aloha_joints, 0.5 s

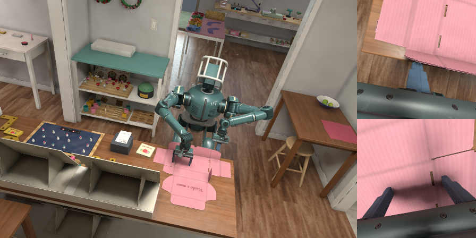R joints 105 16 -108 63 -71 84 -135, 572 -98 15, 1 0 -100, -2 -100 0, 100. L joints 127 39 -120 126 -95 66 -95, 431 135 40, 42 -2 -91, -2 -100 1, 0. Torso joints 241. Base. Camera 1759 -165 1233, -80 0 -59, -12 98 16
[2.212, 0.686, -2.086, 2.196, -1.657, 1.149, -1.666, 0.00, 1.827, 0.274, -1.891, 1.108, -1.242, 1.459, -2.348, 0.91, 0.241, 0.000, 0.000, 0.000]

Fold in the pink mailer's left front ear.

[2.121, 0.580, -2.094, 1.934, -1.613, 1.100, -1.822, 0.00, 1.805, 0.275, -1.897, 1.108, -1.243, 1.442, -2.356, 0.91, 0.241, 0.000, 0.000, 0.000]
